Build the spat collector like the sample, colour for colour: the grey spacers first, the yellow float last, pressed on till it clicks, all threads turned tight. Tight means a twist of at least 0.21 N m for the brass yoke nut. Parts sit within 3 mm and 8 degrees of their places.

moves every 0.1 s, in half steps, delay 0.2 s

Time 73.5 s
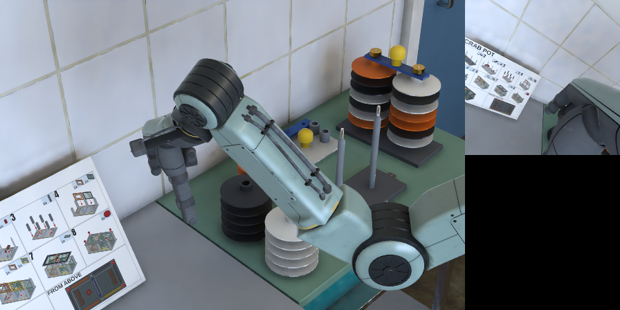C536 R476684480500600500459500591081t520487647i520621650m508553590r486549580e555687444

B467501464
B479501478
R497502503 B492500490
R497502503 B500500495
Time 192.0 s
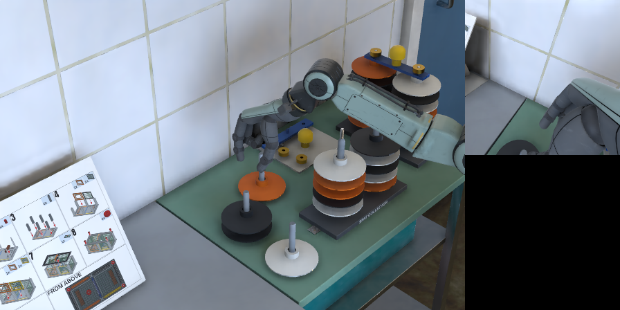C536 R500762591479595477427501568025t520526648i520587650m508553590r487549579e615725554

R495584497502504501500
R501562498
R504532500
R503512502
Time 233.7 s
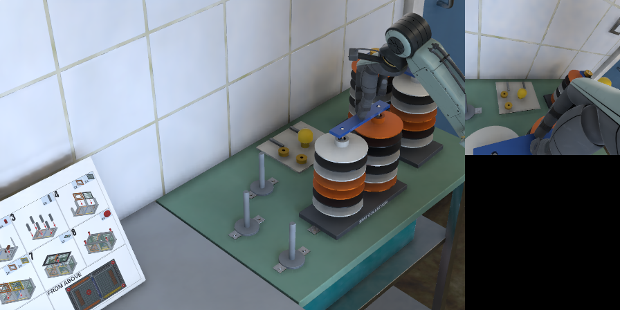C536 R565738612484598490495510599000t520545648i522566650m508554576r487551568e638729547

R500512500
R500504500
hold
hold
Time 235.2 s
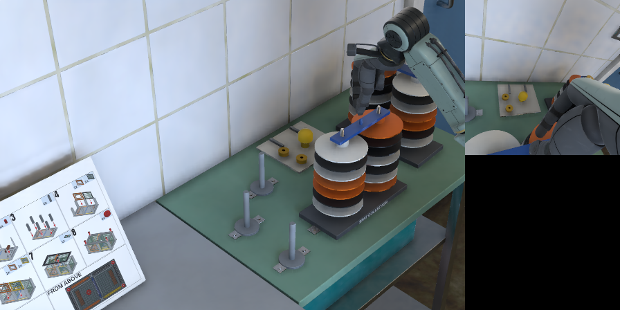C536 R562733615487599489488509599005t520539648i521572650m508554579r487550571e630728554

R452512555504466493500i499509500m499499506r500499505
R459524547506466494500t500496500m499500506
R463532541508466495500m500500503
R467538538508466495500m500501502r500500501
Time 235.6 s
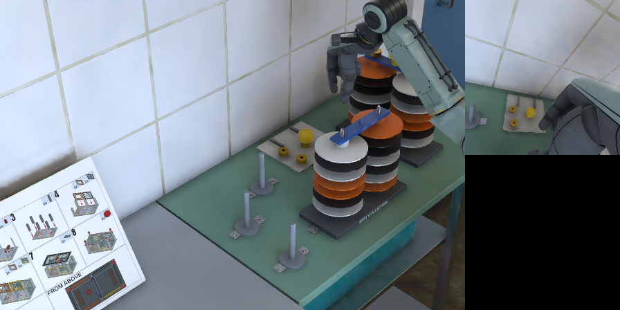C536 R551733628496599489464508593023t520526648i520586650m508552587r487549578e621725563

R469540535508468495500
R470540533507468497500
R472542530507466497500
R473542528508466498500
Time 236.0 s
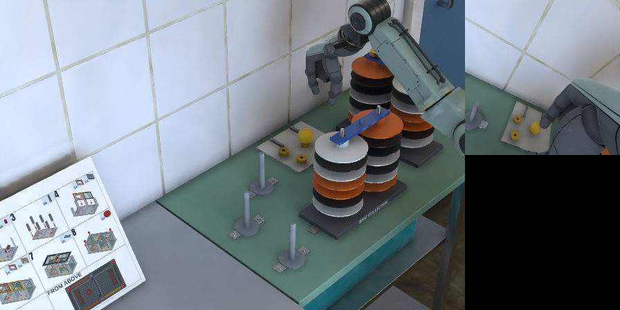C536 R544742636503600494442507581025t520525648i520587650m508552590r487549580e619723567

R473542528508468498500
R475542529508468498500
R473542528507466500500
R472542530507466500500
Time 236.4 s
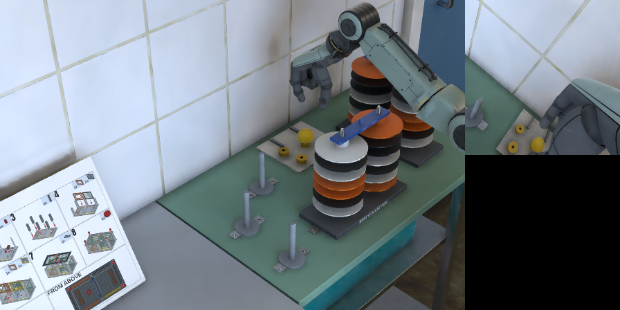C536 R538751643507600500423505564025t520526648i520587650m508553590r487549580e617721571

R474544531507466500500
R473546528509466501500
R473550528508466503500
R475552529506466501500
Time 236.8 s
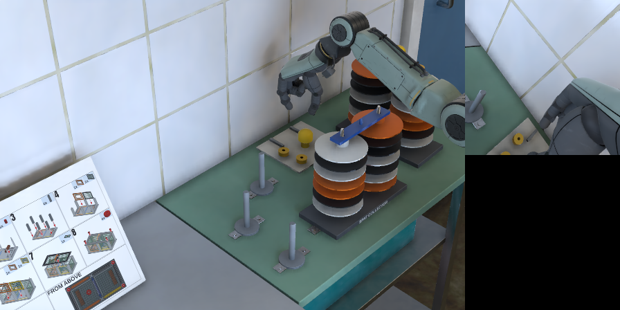C536 R532760651507600507409504541025t520526648i520587650m508553590r487549580e613718577

R475556529506466501500
R478566524508468503500
R483570520508470503500
R489564510505474503500
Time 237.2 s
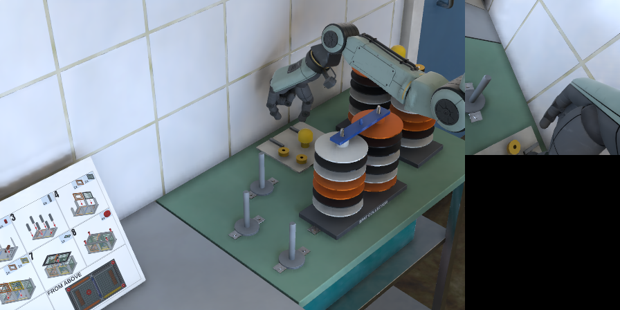C536 R526772658504599513401502516025t520526648i520587650m508553590r487549580e609713585

R495550504503482502500
R500530500502490501500
R501510498
hold
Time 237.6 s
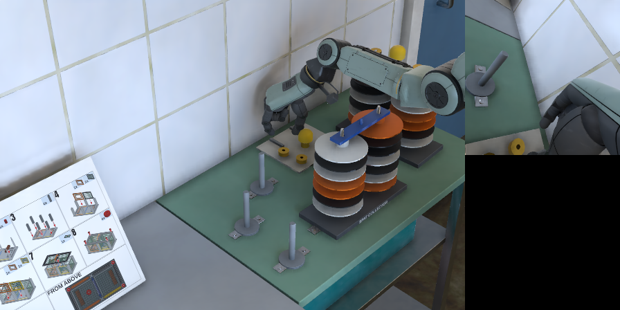C536 R523784660501599517400501499025t520526648i520587650m508553590r487549580e606709590

hold
R500518500
R500534500
R500540500
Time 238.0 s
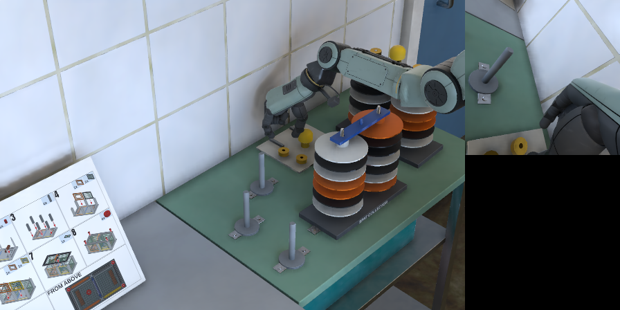C536 R523785660500599517400500498025t520526648i520587650m508553590r487549580e606709591

R498540499t500501500i500498500
R500536500t500505500i500495500
R500526500
R501518498i501495500
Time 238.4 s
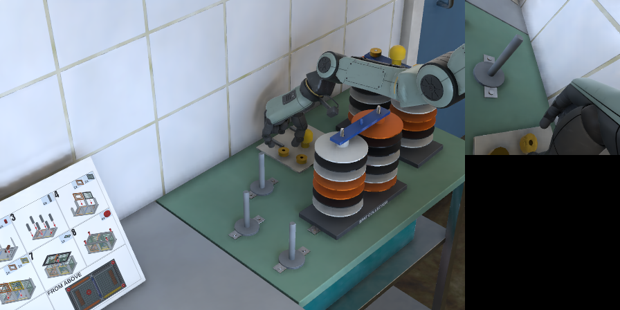C536 R523794660500599517400500498024t520526648i520586650m508553590r487549580e603706594

R500510500t500503500i501494500
R500504500t500503500
Rt500503500i500495500
Rt500504500i500495500
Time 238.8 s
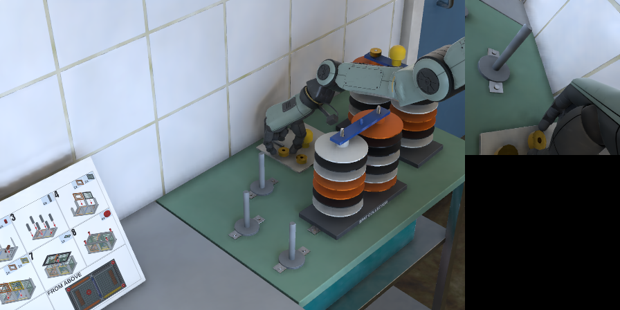C536 R523798660500599517400500499016t520531649i521580650m508553590r487549580e602704595

R500500500t500499500i500497500
R500496500t500504499i500495499m500500499r500500499
R501474498t500509498i501492497m500499496r500500496
R500450496t501514497i502488496
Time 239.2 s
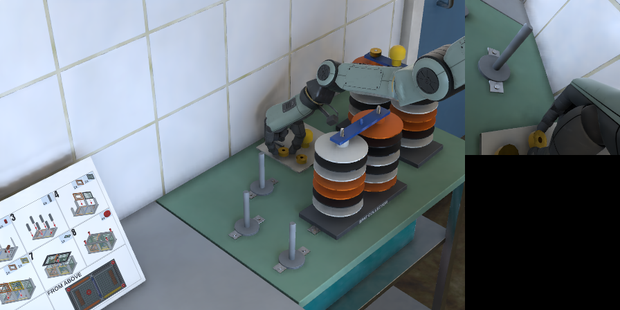C536 R523798660500599517400500499014t520531649i521577651m508553590r487549580e603705595

R503438488500498500500m500500496r500500496
R506434478t502514497i502489497m500500496r500500497
R510432473500498500500m500500496r500500497
R511428467498496499500m500500496r500500497
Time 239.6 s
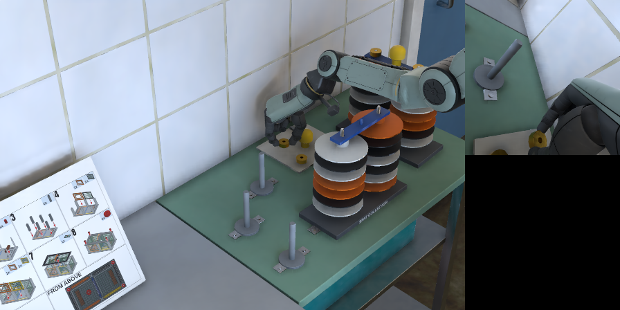C536 R524787658500598517400500498011t519533649i521575650m508552585r487549575e608711587

R513424461497496501500t502513497m500500496r500501497
R517420454497496501500
R523418448498496499500i501488497m500500496r500501497
R529420445498496499500
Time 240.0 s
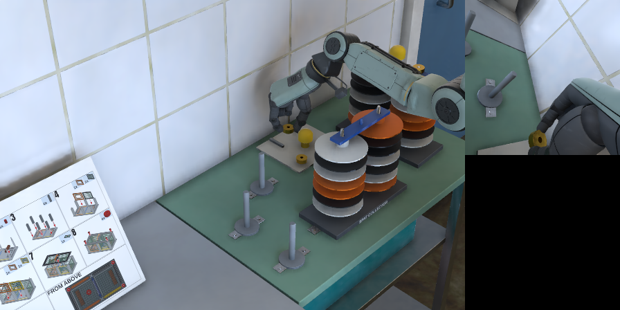C536 R527770650499599517400499495011t519534649i521575650m508552580r487549571e613717580

R532422445498496499500m500501497r500501497
R537426443498496499500
R543434437
R548444431497498498500
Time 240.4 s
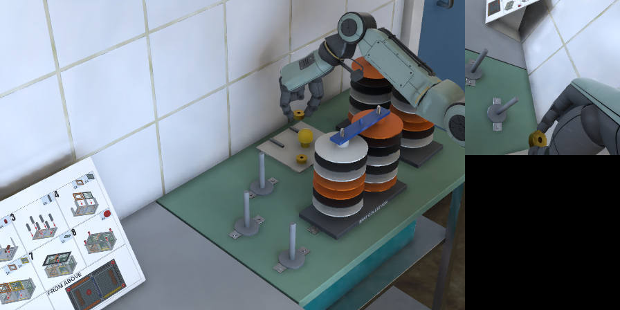C536 R533752638498598517400499493011t519534649i521576650m508553577r487550568e619722572

R548452426497496498500
R545460420499496497500
R542466413
R535474413
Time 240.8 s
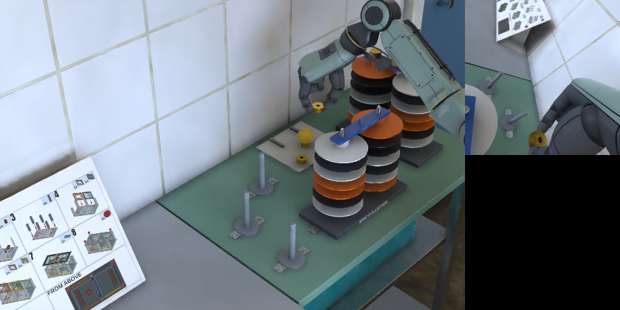C536 R544740622498599517400499491012t519534649i521575650m508553576r487551568e626726563

R528480416
R520492437
R511502460
R504506479
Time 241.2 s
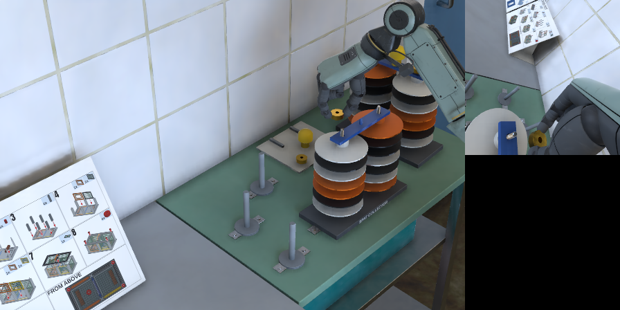C536 R552734604498598518400500490012t519534649i521575650m508553576r487551568e633728553

R500502496500500500500
hold
R500500500
hold
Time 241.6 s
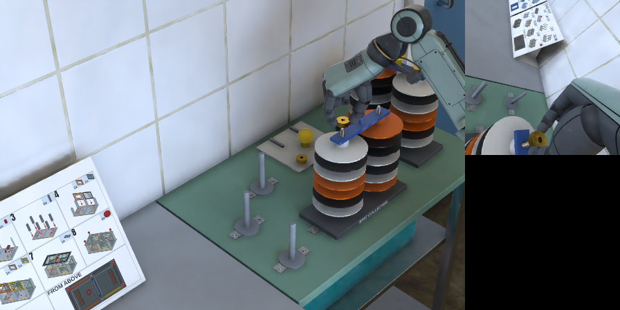C536 R553735600498598518400500490012t519534649i521575650m508553576r487551568e634729551

R501504498
R499510497
R499510497
R500508500
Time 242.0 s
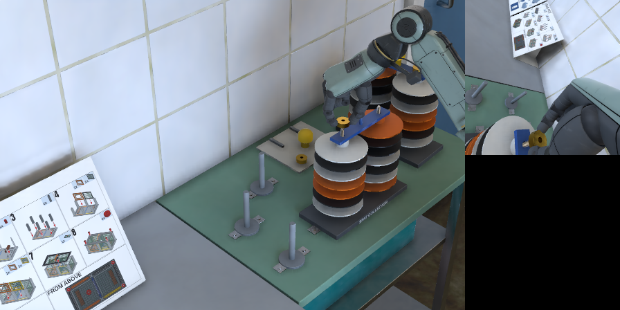C536 R553736600498598517400500490012t519534649i521575650m508553576r487551568e635729551

R500508500
R500508500
hold
hold
